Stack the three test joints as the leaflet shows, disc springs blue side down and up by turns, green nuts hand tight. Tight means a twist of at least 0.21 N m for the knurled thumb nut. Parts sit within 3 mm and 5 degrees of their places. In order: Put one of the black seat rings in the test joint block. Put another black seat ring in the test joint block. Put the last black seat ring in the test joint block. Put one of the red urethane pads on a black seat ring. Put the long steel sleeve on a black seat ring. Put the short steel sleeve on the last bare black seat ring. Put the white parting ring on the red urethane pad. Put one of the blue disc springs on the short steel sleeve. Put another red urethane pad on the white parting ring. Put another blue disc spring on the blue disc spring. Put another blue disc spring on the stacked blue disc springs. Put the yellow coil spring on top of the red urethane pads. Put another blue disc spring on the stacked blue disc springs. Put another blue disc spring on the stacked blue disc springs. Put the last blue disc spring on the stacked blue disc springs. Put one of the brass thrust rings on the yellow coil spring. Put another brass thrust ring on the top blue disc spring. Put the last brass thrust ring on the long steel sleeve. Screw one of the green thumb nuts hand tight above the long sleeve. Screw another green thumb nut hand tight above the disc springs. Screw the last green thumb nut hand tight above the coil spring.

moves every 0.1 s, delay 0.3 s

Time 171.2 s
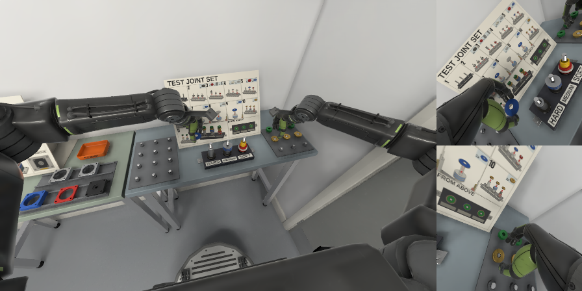C548 R569614371500600500502500600046t515516624i523577625m506578625r490540566l479539560e616557287 L483597350500600499477499403035t515479624i524429626m506429625r490459563l479460557e410540294 E490548

R499521498 L535511499
R499521499500500500500 L518520499
R498514499 L505517499
R498507499 L500508499
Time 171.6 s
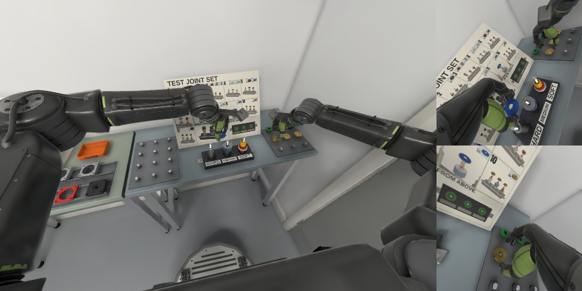C548 R569619371500600500502500600046t515516624i523577625m506578625r490540566l479539560e615559287 L506597351500600499464499407035t515479624i524429626m506429625r490459563l479460557e426542300 E490548

L499502498501500500500
hold
hold
R500499499
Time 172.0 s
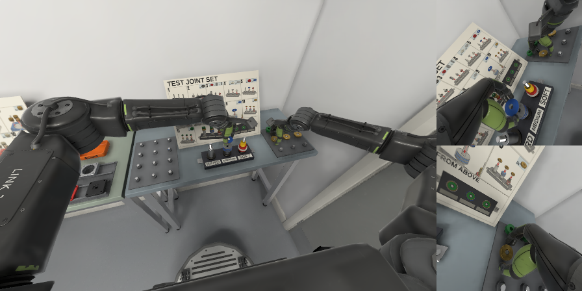C548 R568625371500600500502500600046t515516624i523577625m506578625r490540566l479539560e615561288 L508604351500600500464500407035t515479624i524429626m506429625r490459563l479460557e428545300 E490548

hold
hold
hold
hold
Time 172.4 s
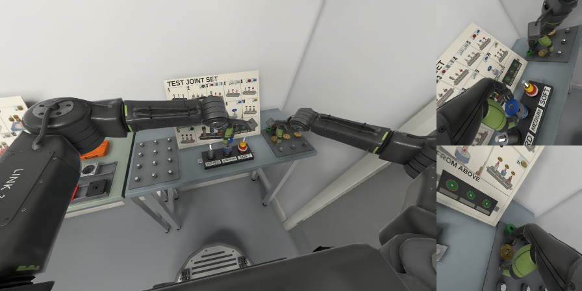C548 R569625371500600500502500600046t515516624i523577625m506578625r490540566l479539560e615561288 L509604351500600500464500407035t515479624i524429626m506429625r490459563l479460557e428545300 E490548

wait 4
L498499499
L498500499
L498503499
L499505499
L499508499
L499510499
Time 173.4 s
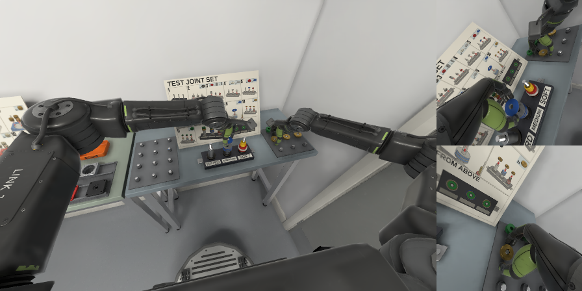C548 R569625371500600500502500600046t515516624i523577625m506578625r490540566l479539560e615561288 L508605351500600500464500407035t515479624i524429626m506429625r490459563l479460557e428546300 E490548

L499512498
L499511498
L500506499
hold
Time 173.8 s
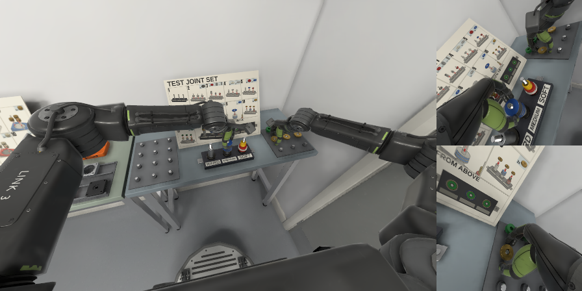C548 R569625371500600500502500600046t515516624i523577625m506578625r490540566l479539560e615561288 L508609351500600500464500407035t515478624i524429626m506429625r490459563l479460557e428548301 E490548

hold
L499499498
hold
L499499499
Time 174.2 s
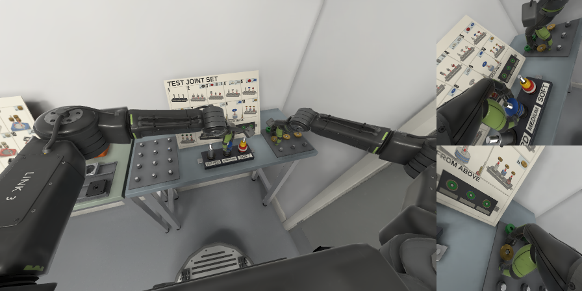C548 R569625371500600500502500600046t515516624i523577625m506578625r490540566l479539560e615561288 L508611351500600500464500407034t515478624i524429626m506429625r490459563l479460557e428550301 E490548

Rt500505500i500495500m500496500 Lt500499500m500501500
Lt500501500i500501500m500501500
Rt500505500i500495500m500496500 Lt500502500i500498500m500498500
Rt500504500i500495500m500496500 Lt500504500i500495500m500495500
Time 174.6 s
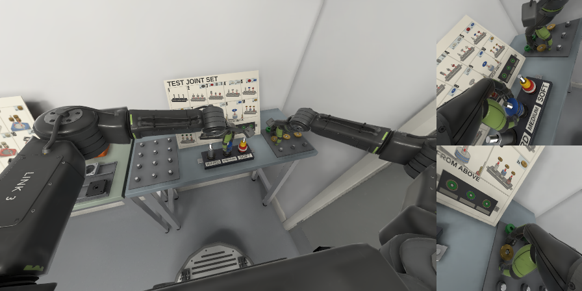C548 R569625371500600500502500600045t515517624i523576625m506577625r490540566l479539560e615561288 L508611351500600500464500407034t515478624i524429626m506429625r490459563l479460557e428550301 E490548

Rt500504500i500495500m500496500 Lt500508500i500489500m500490500r500500501l500500501
Rt500504500i500495500m500496500 Li500492500m500492500r500500502
Rt500501500i500499500m500496500 Ll500500502
Rt500499500m500496501
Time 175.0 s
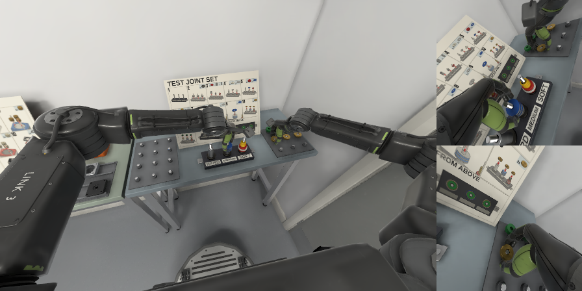C548 R569625371500600500502500600033t515522624i523569626m506571625r490540566l479539560e615561288 L508611351500600500464500407044t515482624i524424626m506424625r490459563l479460557e428550301 E490548

Rm500496501 L499499499r500501501l500501501
Rt500504499i500497499m500500499
Rt500510498i500495499m500498498r500500499l500500499
Rt501513498i500494499m500497498r500500497l501500497
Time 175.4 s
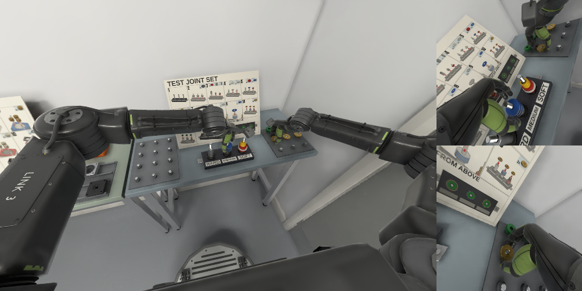C548 R569625371500600500502500600032t515521625i524569626m506568626r490540566l479539560e615561288 L508611351500600500464500407053t515487624i524419626m506419625r490459565l479460559e428550301 E490548

R499493499 L499490499
R499483499t501510498i499494499m500496499r500500497l501500497 L499475499e499486499
R499470499500499500500r500500497l501500497 L495461497e495476497
R498458498500498500500t501510498i499493498m500495498 L488454495500499500500e490473495
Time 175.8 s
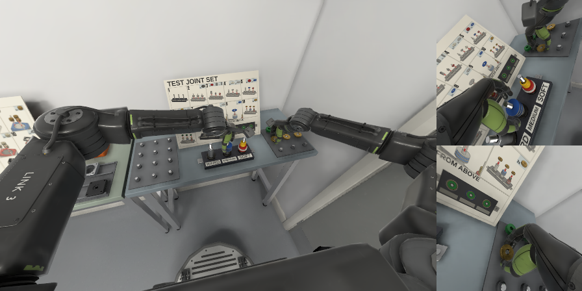C548 R569624371500600500502500600029t515524624i524568626m506568625r490540563l479539557e615560288 L508610351500600500464500407053t515487624i524419626m506419625r490460566l479461559e428549301 E490548

R490455495500494500500t501512497i499492498r500500497l500500498 L475461491500497500500e480479492
R478459491500489500500t502513497m500494498r500501497l500500498 L459478486500494500500e466486487
R466469485500486500500t502514497i499492498l500500498 L448492482500492500500
R456478482500485500500r500501498l500501498 L445496481500491500500
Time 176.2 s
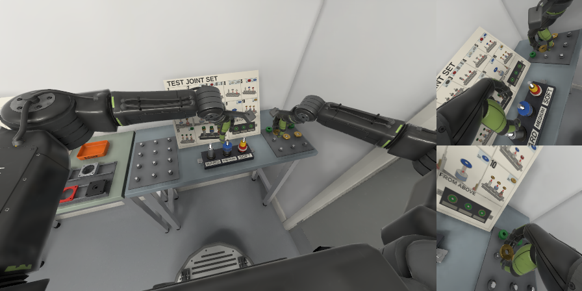C548 R567609371500600500498500600029t515524624i524568625m506567625r490540560l479539555e616556286 L503593349500600501466501406053t515487624i524419626m506419625r490460566l479461559e422539298 E490548

R453486480500485500500r500501498 L445498481499491500500
R452489479500485500500e489496514 L445498482499491500500e458498473
R453489479500486500500e487495515 L446498481499491500500e461497470
R453490479499486500500r499501499l500501499e485496517 L446498481500492500500e461500466
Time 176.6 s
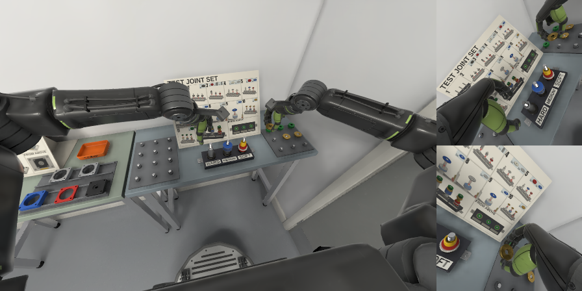C548 R550599364500600500476500597028t515524624i524568625m506567625r490541558l479540552e614554290 L480591341500600501478501402053t515487624i524419626m506419625r490460566l479461559e403537289 E490548

R459498481499489500500 L445498481500492501500e462503463
R471510487500494501500 L445497481499491501500e465504461
R485516492 L446498481499491500500e468505458
R494511496 L447498482500491500500e471505455
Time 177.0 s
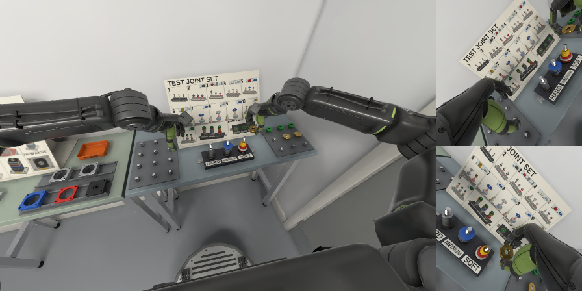C548 R531596356501600500458500591028t515524624i524568625m506567625r490542556l478541551e609552297 L457590334500600501490501400053t515487624i524419626m506419625r490460566l479461559e385537275 E490548

R499504498 L452497483500491501500
L462498486499492501500
R501499500 L476498492500494500500
L490499497
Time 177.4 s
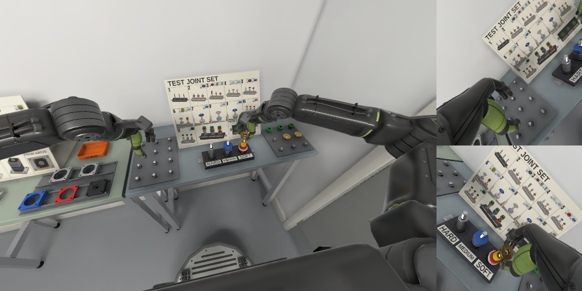C548 R527601354500600500456500590028t515524624i524568625m506567625r490542556l478541551e607554298 L434590326500600501504501400053t515487624i524419626m506419625r490460566l479461559e373539256 E490548

L498499499
hold
hold
hold
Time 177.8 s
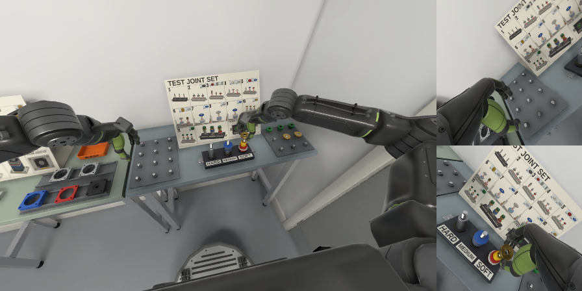C548 R527602354500600500456500590028t515524624i524568625m506567625r490542556l478541551e607555298 L428589324501600501510501400053t515487624i524419626m506419625r490460566l479461559e370541251 E490548

hold
L501499499
R501499499
L501499499
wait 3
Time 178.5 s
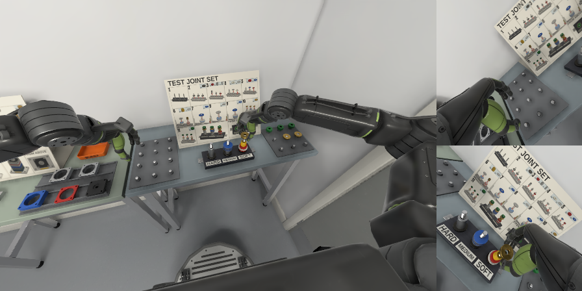C548 R527602354500600500456500590028t515524624i524568625m506567625r490542556l478541551e608555298 L428589324500600501510501400053t515487624i524419626m506419625r490460566l479461559e370541251 E490548

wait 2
R501500499
R501501500
R501503500
R500505499
R500512498
R500518498
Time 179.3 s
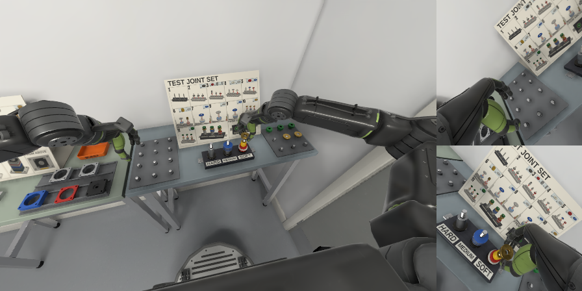C548 R528603354500600500456500590028t515524624i524568625m506567625r490542556l478541551e608555298 L428589324500600501510500400053t515487624i524419626m506419625r490460566l479461559e371541251 E490548

R501513499
R500504499i498491498r500501499l500501500
hold
hold
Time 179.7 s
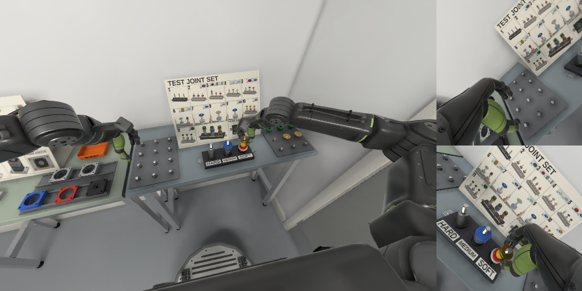C548 R528608354500600500456500590028t515524624i524568625m506567625r490542556l478541551e608557298 L428589324500600501510500400053t515487624i524419626m506419625r490460566l479461559e370541251 E490548

R500501499t501511498i499493498m500496499
Rt500504500i500498500m500499500
Rt500499500i500501500m500501500
R501497499t500497500i500504500m500503500
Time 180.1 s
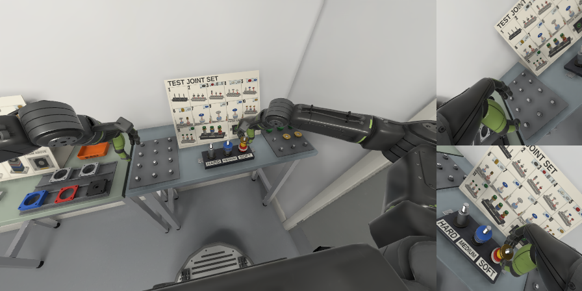C548 R528609354500600500456500590028t515524624i524568625m506567625r490543556l478542551e608558298 L428589324500600501510501400053t515487624i524419626m506419625r490460566l479461559e371541251 E490548

R500484499t500495500i500505500m500505500
R503471500500501500500t500492500i500509500m500509500r500498504l500499501
R515470505500503500500t500495500i500506500m500507500r500499503l501497504
R529476511500506500500r500498507l501498506
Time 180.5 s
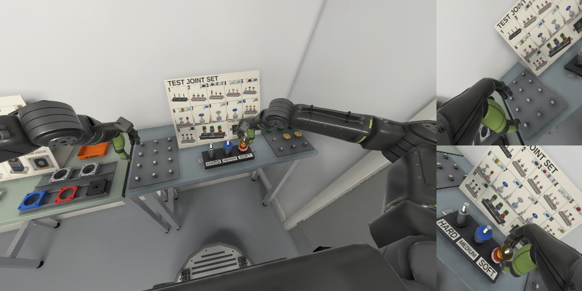C548 R528606354500600500456500590035t515521625i524572626m506570625r490543556l478542551e608557298 L428589324500600500510500400053t515487624i524419626m506419625r490460566l479461559e370541251 E490548

R542491515500510500500r500499504l501498505e514493485
R548505517500513500500l501500502
R551514518500515500500r500500502l500500502
R551516518500516499500r500500502
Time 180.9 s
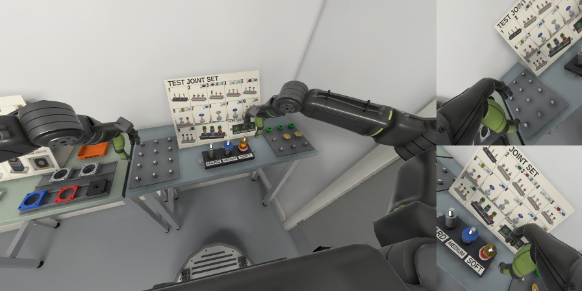C548 R539597358500600500464500593046t515516625i524578626m506577625r490540562l478539556e612553293 L428589324500600501510501400053t515487624i524419626m506419625r490460566l479461559e371541251 E490548

R550516518501515499500r500500502l500500502
R549516518501515500500r500500502l501500502
R550516518500516500500r500500502
R548517517500515499500
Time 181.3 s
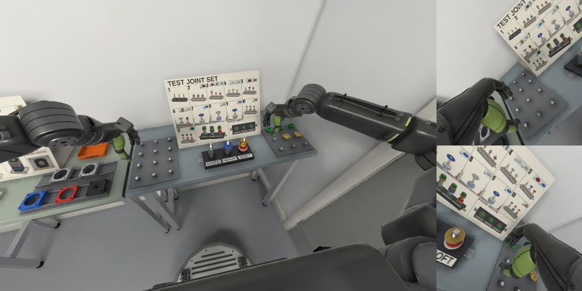C548 R561604367500600500486500599046t515516625i524578626m506577625r490540564l478539558e617555287 L428589324500600501510500400053t515487624i524419626m506419625r490460566l479461559e370541251 E490548

R540522514501511499500e502502497
R529527510501508500500
R515527505
R504526501
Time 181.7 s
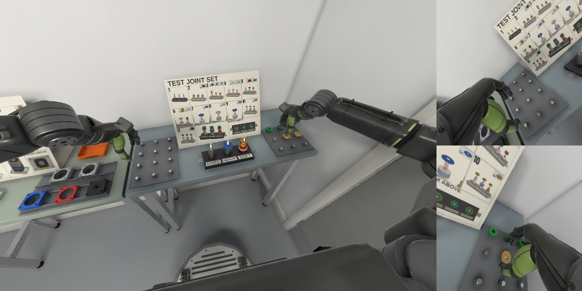C548 R581613374500600500507500600046t515516625i524578626m506577625r490540566l479539560e619556284 L428589324500600501510500400053t515487624i524419626m506419625r490460566l479461559e370541251 E490548

R500517499
R499509499
hold
hold
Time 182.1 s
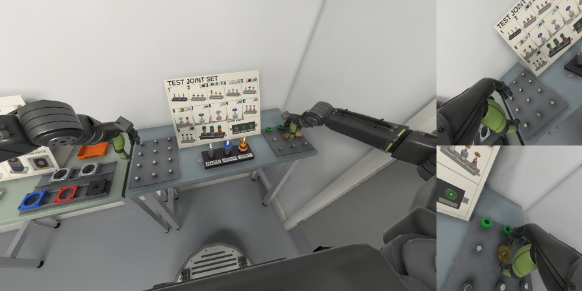C548 R585624376500600500511500599046t515516625i524578626m506577625r490540566l479539560e618559285 L428589324500600501510500400053t515487624i524419626m506419625r490460566l479461559e370541251 E490548

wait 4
Rt500506500i500495500m500496501
hold
Ri500494500m500495500
Rt500505500i500494500m500494500
